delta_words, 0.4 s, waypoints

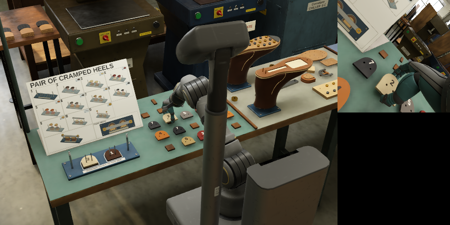R -17 1100 1490, 0 100 -1, -45 1 89, 51, tips 13 7 105, 18 71 105, 3 71 105. Base. Camera 1133, -1 59 81, 100 2 0

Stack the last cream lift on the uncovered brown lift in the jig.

R left 40 up 70 near 40 cw 1 close 15t501519498i499486499m500492499 B500500500
